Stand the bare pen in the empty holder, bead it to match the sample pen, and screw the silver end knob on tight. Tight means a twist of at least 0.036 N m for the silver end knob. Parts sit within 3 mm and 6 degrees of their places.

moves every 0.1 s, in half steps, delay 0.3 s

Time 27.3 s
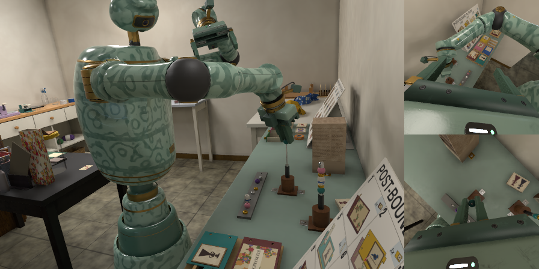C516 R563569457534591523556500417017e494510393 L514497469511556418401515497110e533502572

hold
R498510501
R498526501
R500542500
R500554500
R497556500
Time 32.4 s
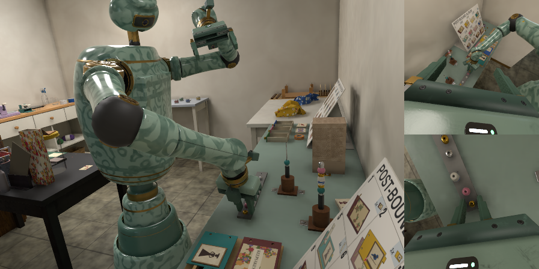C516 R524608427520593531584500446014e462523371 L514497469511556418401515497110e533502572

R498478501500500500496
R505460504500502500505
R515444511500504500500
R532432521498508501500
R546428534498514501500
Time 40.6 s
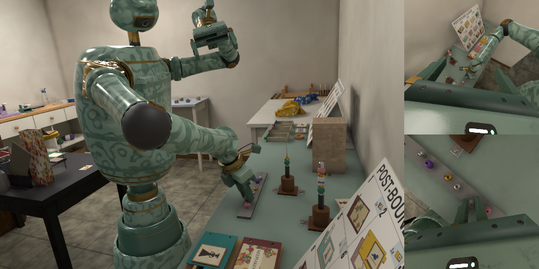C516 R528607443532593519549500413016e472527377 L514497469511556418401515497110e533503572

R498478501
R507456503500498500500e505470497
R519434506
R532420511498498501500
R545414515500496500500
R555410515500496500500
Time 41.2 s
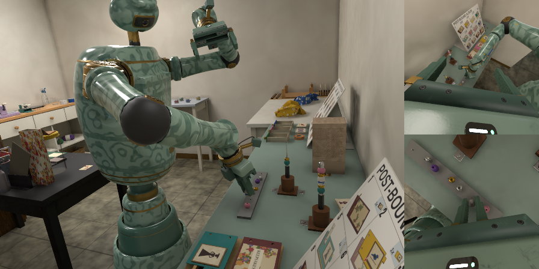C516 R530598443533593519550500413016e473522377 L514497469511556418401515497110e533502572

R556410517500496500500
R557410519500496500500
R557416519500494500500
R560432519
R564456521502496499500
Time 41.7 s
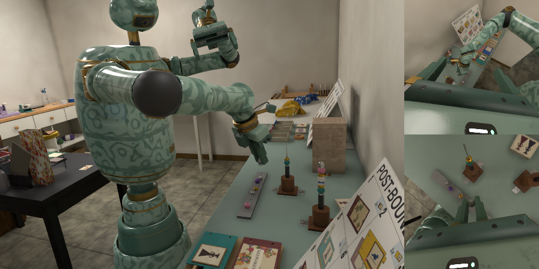C516 R544575447531593520553500415016e481511381 L514497469511556418401515497110e533502572

R560478519e534486535
R545494512499498498500
R526500506
R510500503
hold
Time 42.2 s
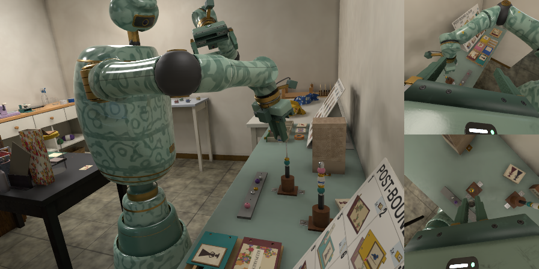C516 R559564452530593521556501417016e491505390 L514497469511556418401515497110e533502572

hold
hold
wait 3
R505504511
R510508522
R510508522
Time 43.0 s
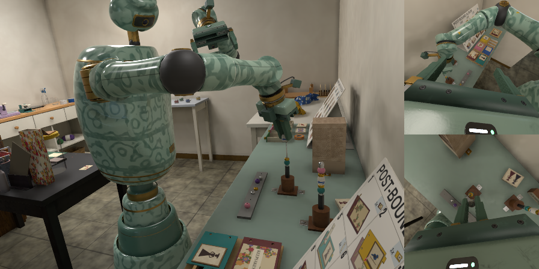C516 R561564453531593521556500417016e492505391 L514497469511556418401515497110e533502572

R508510514
R505510507
R500510503
R498508501
R498506501
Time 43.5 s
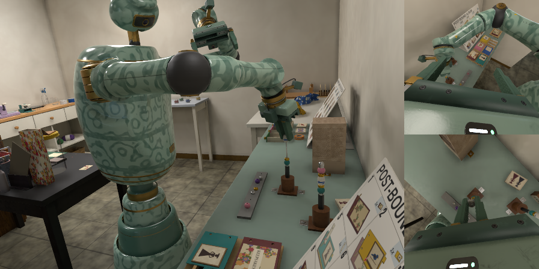C516 R563567457531593521556500417016e495507394 L514497469511556418401515497110e533502572

hold
hold
hold
R499512498
R499526498
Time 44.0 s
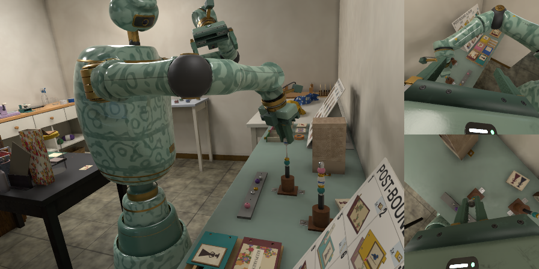C516 R563568457531593521556500417016e495508394 L514497469511556418401515497110e533502572

R500542500
R500550500
R500538500
R497520500
R497508500
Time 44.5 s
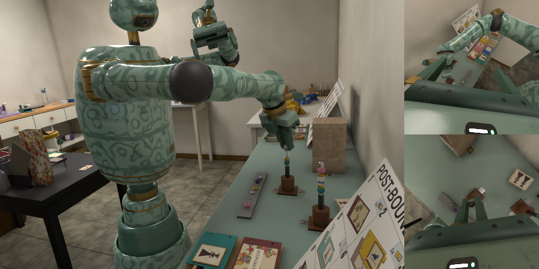C516 R563577457531593521556500417016e495512395 L514497469511556418401515497110e533502572

hold
hold
hold
R500500500500500500515
hold
hold
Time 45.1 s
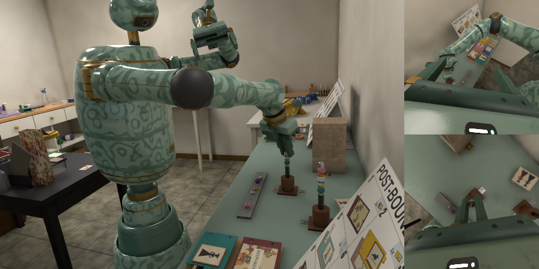C516 R563580457531593521556500417016e495514395 L514497469511556418401515497110e533502572

R498498501
R492496496
R481494487
R465494481500496500500
R450498477500492500500
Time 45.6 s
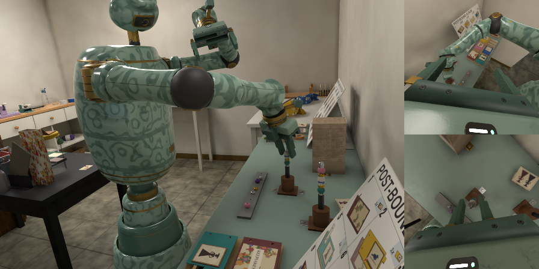C516 R563580456531593521556500417031e495514395 L514497469511556418401515497110e533502572

R448512485501484502500
R455530505500474503500
R459542519500466503500
R462546522500464500500
R462548522502462499500
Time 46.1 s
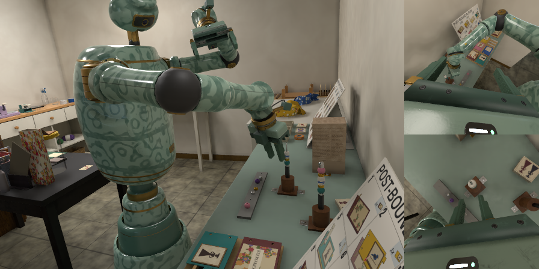C516 R551582453528593524565500424031e488515387 L514497469511556418401515497110e533502572

R462546522502462499500
R464544518503464500500
R468540513504466499500
R473532507503470498500
R481522504502478499500
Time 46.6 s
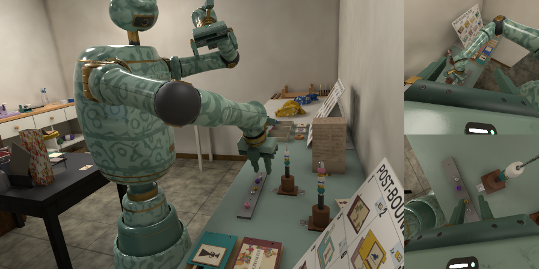C516 R541595459518593533587501451031e487521388 L514497469511556418401515497110e533502572

R490512502502486499500
R496504501
hold
hold
hold
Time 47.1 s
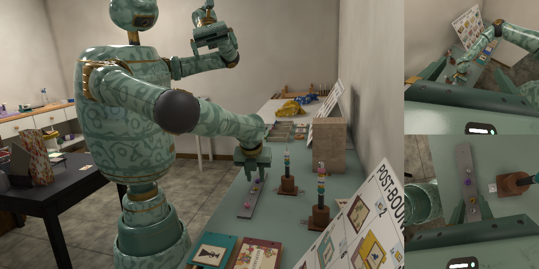C516 R537601460512592537595500468031e486524387 L514497469511556418401515497110e533502572

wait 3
R501510504500500500495
R500522507
R500528507
R501526504
R500522503
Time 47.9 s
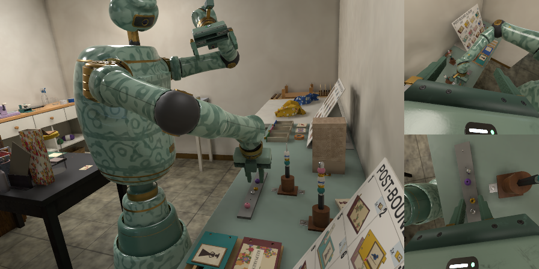C516 R537603461512592537595500468026e487526388 L514497469511556418401515497110e533502572

R500512500
hold
hold
R498500501
hold
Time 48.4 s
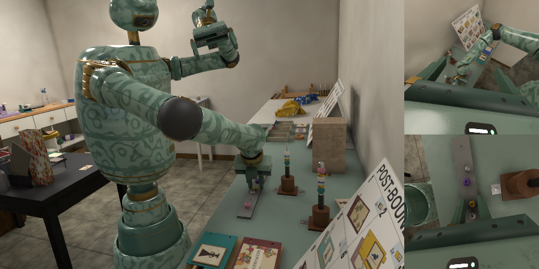C516 R537608461512592537595500468026e487528390 L514497469511556418401515497110e533502572

R500500500500500500485
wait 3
R498496501500500500496
R498484501
R500468500500502500500
R507446495498508501500e503464490
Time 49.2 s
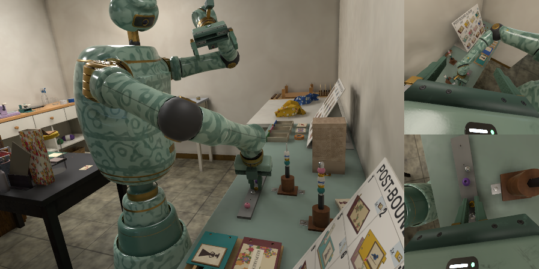C516 R537608461512592537595500468014e487528390 L514497469511556418401515497110e533502572

R514428495498514501500e505454489
R523414494498524501500
R529410489497532502500
R532406487497534502500
R534406489498534501500
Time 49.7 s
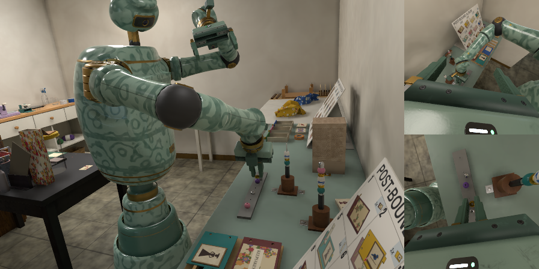C516 R540592460516592535590500457014e488519387 L514497469511556418401515497110e533503572

R536412489500534500500
R540424487500534500500
R549448483499536498500
R555474481500534497500
R547490484500526497500
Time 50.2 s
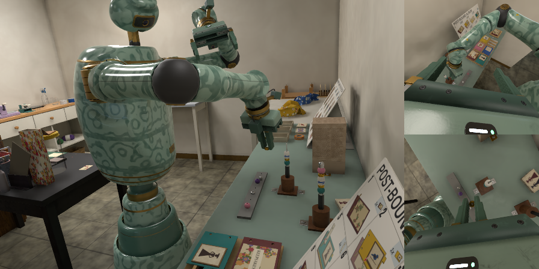C516 R550568456526593527572501430014e488507387 L514497469511556418401515497110e533502572

R534498489500516497500
R515500494
R503500498500502500500
hold
hold
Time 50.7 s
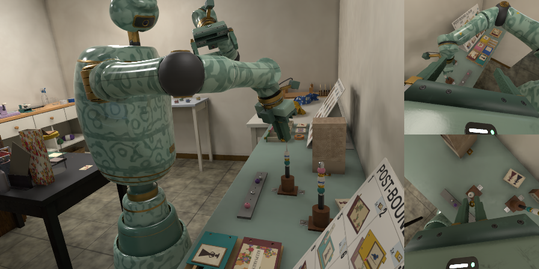C516 R560565453532592522556500417014e491506390 L514497469511556418401515497110e533502572

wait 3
R507502510
R514506520
R515510521
R510510515
R503510508
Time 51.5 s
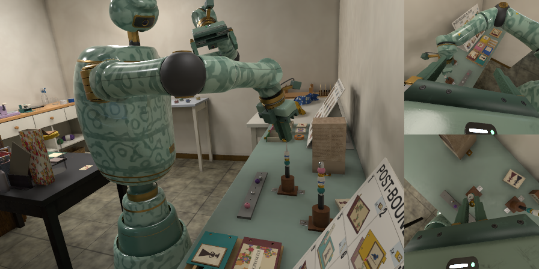C516 R562566455532592522556500417014e493507392 L514497469511556418401515497110e533502572

R498510501
R498508501
R500506500
hold
hold
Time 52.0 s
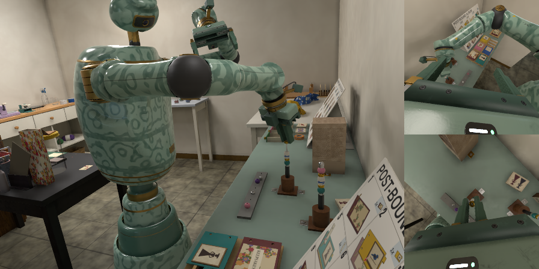C516 R563569457532592522556500417014e494508394 L514497469511556418401515497110e533502572

hold
R498516501
R498530501
R498528501
R500518500
hold
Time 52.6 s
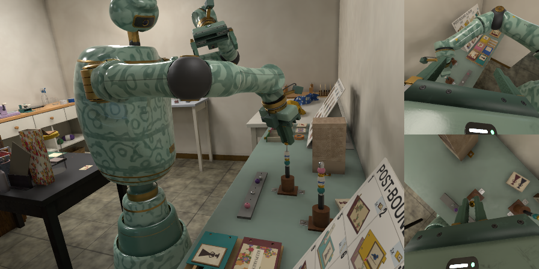C516 R563572457532592522556500417014e495510394 L514497469511556418401515497110e533502572

hold
hold
R497500500500500500517
hold
hold
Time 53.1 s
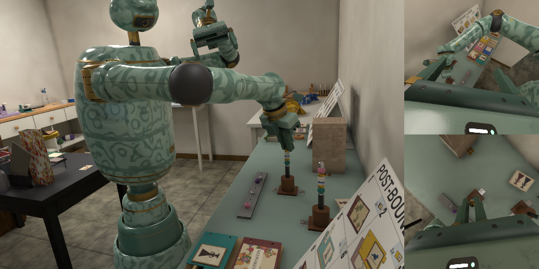C516 R564575457532592522556500417014e495512394 L514497469511556418401515497110e533502572

R500498500
R491496494
R477492484
R459498473
R441512461
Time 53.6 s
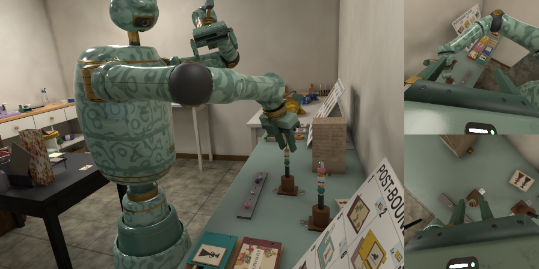C516 R563575456532592522556500417031e494512394 L514497469511556418401515497110e533502572

R430530456
R427546456e447512452
R425556455500498503500
R425558455
R425558455498498501500
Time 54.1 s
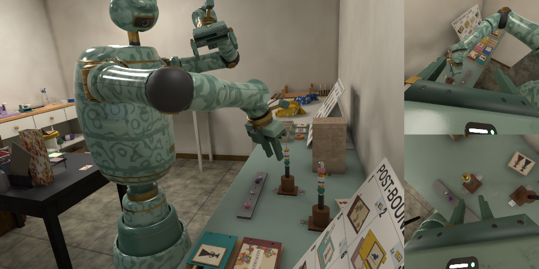C516 R547581446532592522556500417031e482513381 L514497469511556418401515497110e533503572

R429558457498498501500
R441554465
R460546477501498502500
R478530486
R490514492
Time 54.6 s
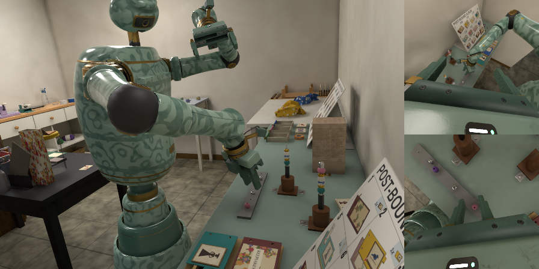C516 R528597435531593521557500418031e466519372 L514497469511556418401515497110e533503572

R497502500498500501500
hold
hold
hold
hold
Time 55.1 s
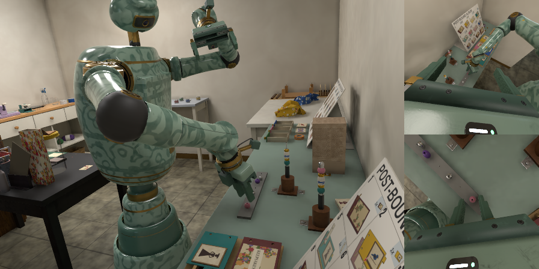C516 R526601433530593522558500419031e464521371 L514497469511556418401515497110e533503572

hold
R502512503500494500497
R503522505500490500500
R503528505500490500500
R504526502502494499500
R500520500
R500512500499498498500
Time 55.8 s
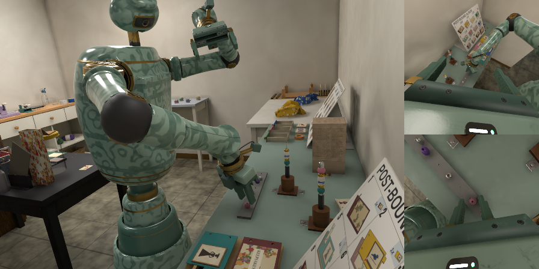C516 R526605434528593523563501422031e466522373 L514497469511556418401515497110e533503572

R500504500
R498500501500500500500
hold
hold
hold
hold
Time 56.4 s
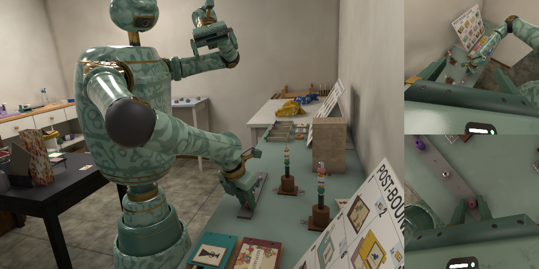C516 R526608434528593524564500423028e466524373 L514497469511556418401515497110e533503572

R500500500500500500485
hold
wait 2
R500490500
R500474500
R508454504e502474496
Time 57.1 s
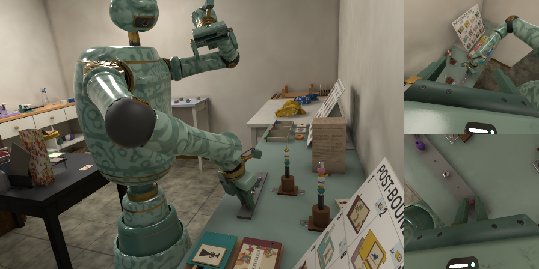C516 R527608434528593524564500423017e466524373 L514497469511556418401515497110e533503572

R521434512500502500500e514466502
R535422522500504500500e526464509
R549416529500504500500
R556414531498504501500
R560412534498504501500
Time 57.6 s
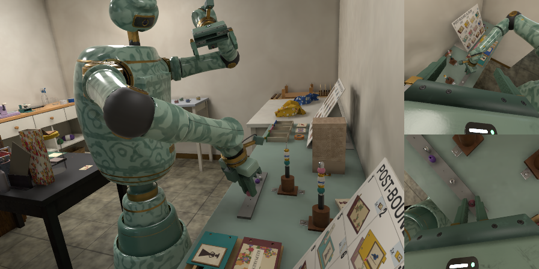C516 R531594436529593524563500422017e469517373 L514497469511556418401515497110e533502572

R557416533500506500500
R557418533
R560432534500504500500
R564456536500506500500
R557478533
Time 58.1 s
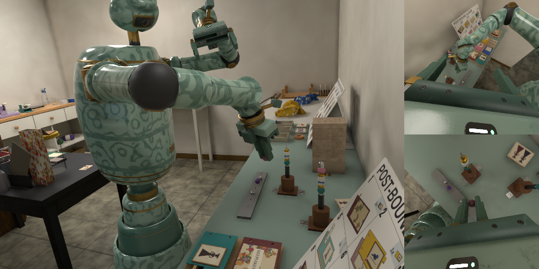C516 R547571445529593522559500419017e481508381 L514497469511556418401515497110e533502572

R543492526500504497500
R525498514
R509500506
R501500502
hold
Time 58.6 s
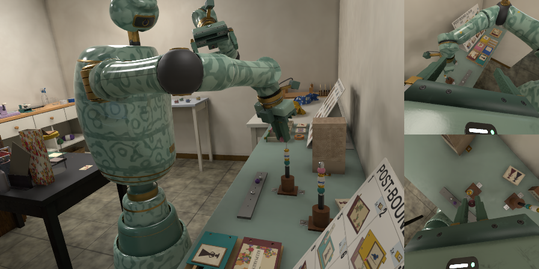C516 R560565452530593521556500417017e491505390 L514497469511556418401515497110e533502572

hold
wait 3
R507502510
R512506521
R513510522
R509510516
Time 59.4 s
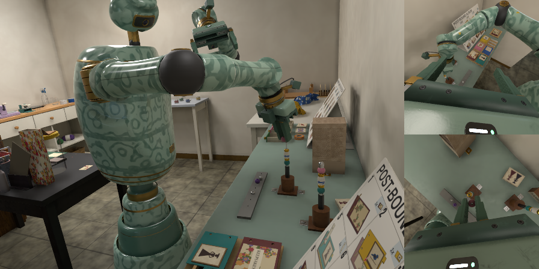C516 R561565453531593521556500417017e492506391 L514497469511556418401515497110e533502572

R505510507
R501510502
R498508501
R498506501
hold
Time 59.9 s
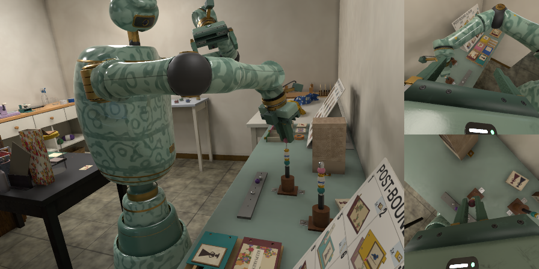C516 R563568457531593521556500417017e495507394 L514497469511556418401515497110e533502572

hold
hold
R498510501
R497520500
R499518498
R500510500
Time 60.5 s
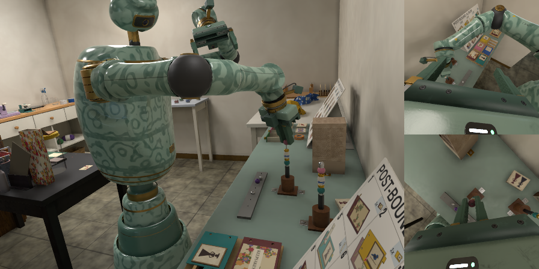C516 R563569457531593521556500417017e495508394 L514497469511556418401515497110e533502572

hold
hold
hold
R499498498500500500515
hold
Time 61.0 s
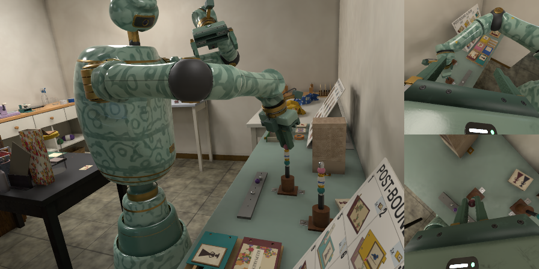C516 R563573457531593521556500417017e495510395 L514497469511556418401515497110e533502572

hold
hold
R496498498
R487498492
R471494483
R457492474
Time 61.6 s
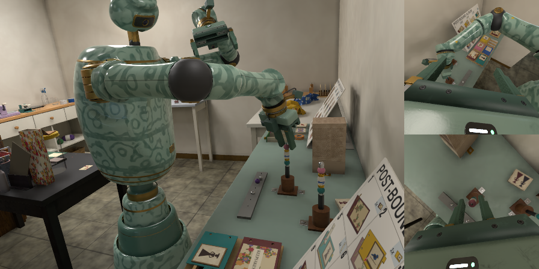C516 R563573456531593521556500417032e495510394 L514497469511556418401515497110e533502572

R453500482500498500500e473490468
R458518503500494500500
R468538527500490500500
R477556550500488500500
R483564563502488499500
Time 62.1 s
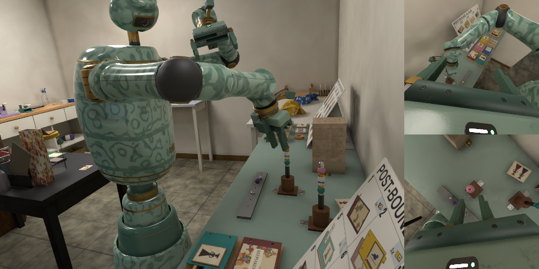C516 R554573452531593521557500418032e489509387 L514497469511556418401515497110e533503572

R484566568503486498500
R483564566503486498500
R482564561503486498500
R481556550502488499500
R481544533500490497500
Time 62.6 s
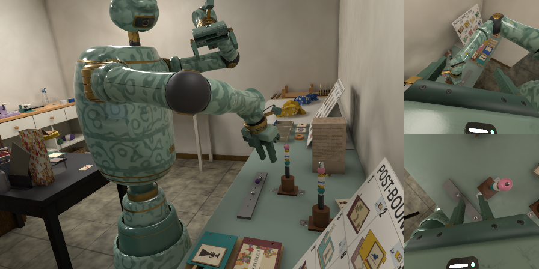C516 R548589467529592526566500425032e495519395 L514497469511556418401515497110e533502572

R487526516500494497500
R492510506
hold
hold
hold
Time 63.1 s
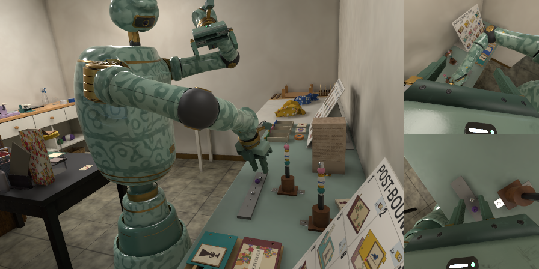C516 R545601477528592529572500431032e497526400 L514497469511556418401515497110e533502572

R500498500
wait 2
R501504502500494500492
R502510503500488500500
R503516505502484499500
R503522505502482499500
R502522503500486500500
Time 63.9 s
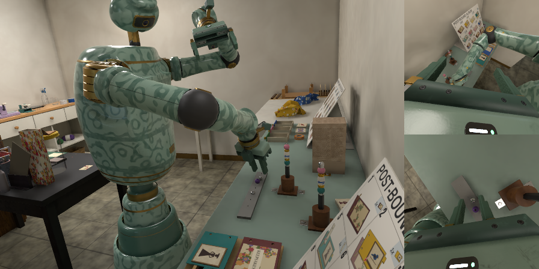C516 R545602477527592530575500433024e497527401 L514497469511556418401515497110e533502572

R501520502
R498514501
R498510501
hold
hold
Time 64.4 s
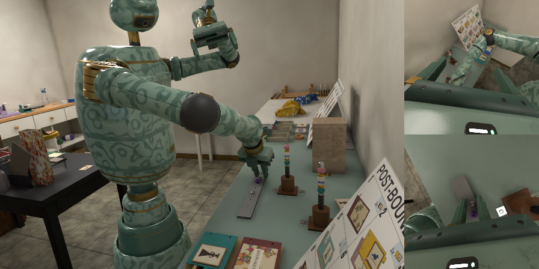C516 R546607478523592533581500442024e497530403 L514497469511556418401515497110e533502572

hold
R499498498500500500486
hold
hold
hold
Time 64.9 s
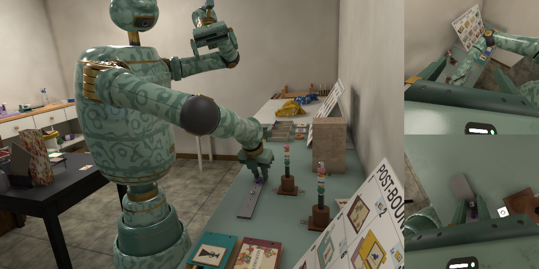C516 R546608478523591533581500442023e497530403 L514497469511556418401515497110e533502572

R498492501500500500497
R498478501500500500497
R502458496500502500497
R508436487500506500497
R516420477500510500497e499446478
R520414469498514501497
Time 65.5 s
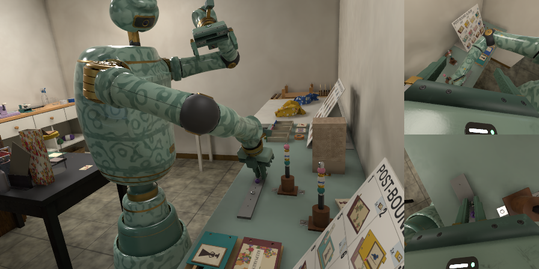C516 R545605478523591533581500442012e497527401 L514497469511556418401515497110e533503572

R524410461498518501497
R523408460500520503497
R525412458500520503497
R526414457500520500497
R528432453500518500497
